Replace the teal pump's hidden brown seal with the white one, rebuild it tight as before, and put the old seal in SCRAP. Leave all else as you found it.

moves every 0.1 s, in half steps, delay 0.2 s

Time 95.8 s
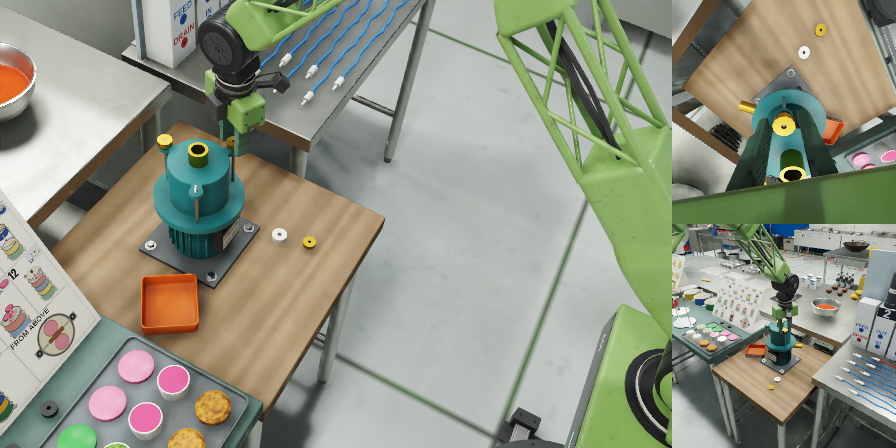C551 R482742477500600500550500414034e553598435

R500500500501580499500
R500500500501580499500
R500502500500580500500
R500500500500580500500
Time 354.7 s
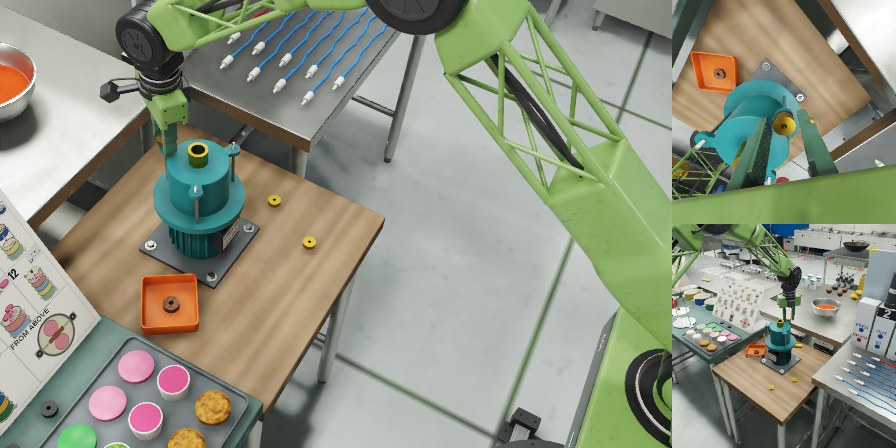C551 R453742476500600500437500577034e537613433

R500500500500420500500
R500500500500420500500
R500500500500420500500
R500500500500420500500
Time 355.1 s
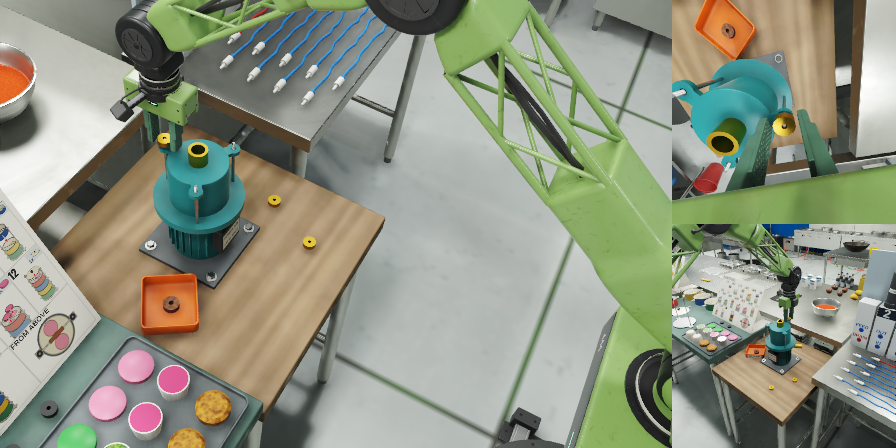C551 R453742476500600500404500527034e537612433

R500500500500420500500
R500500500500420500500
R500500500499420499500
R499500501499422499500
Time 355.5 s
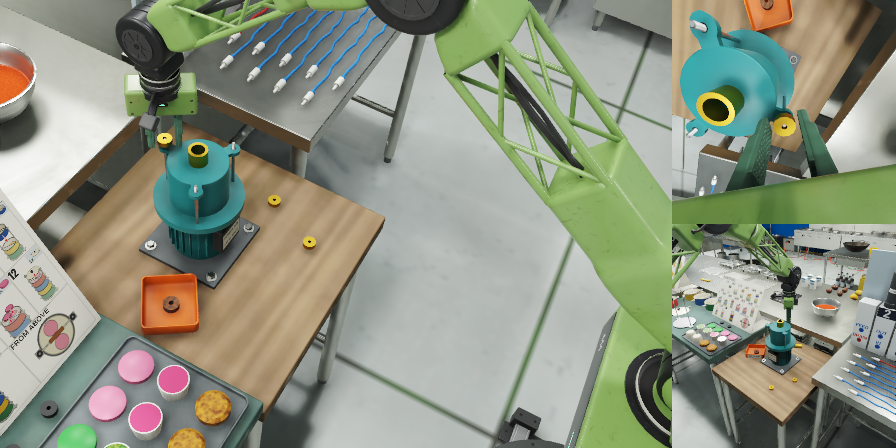C551 R453742476500600501406500467034e538612433

R499500501499422501500
R501500499499420501500
R501500499500420500500
R500500500500420500500
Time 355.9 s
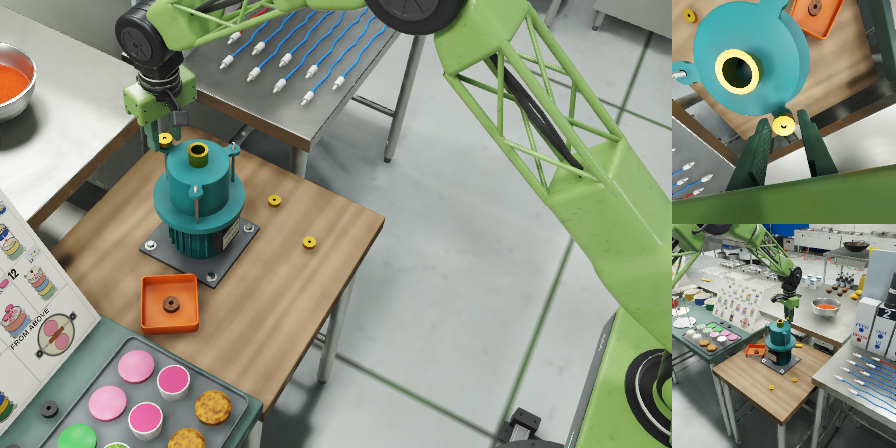C551 R453742476500600500441500419034e538613433

R500500500500420500500
R500500500500420500500
R499500499500420500500
R500500500500420500500
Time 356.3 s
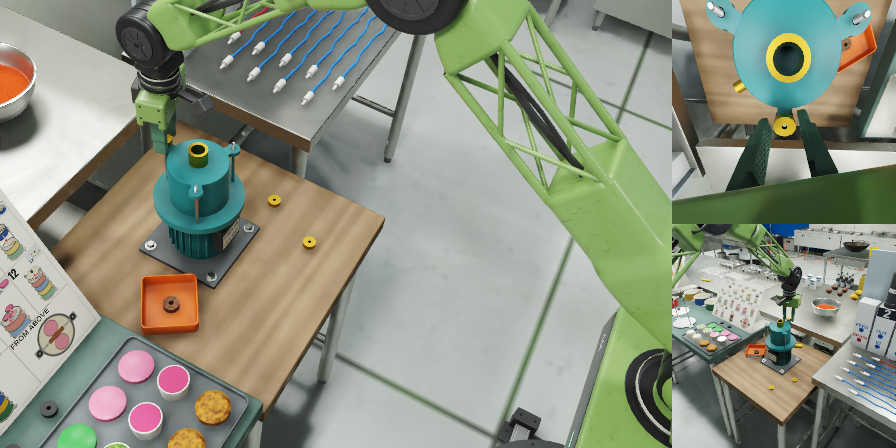C551 R453742476500600500499500400034e537613433

R500500500500422500500
R500500500500422500500
R500500500500420500500
R500500500500420500500
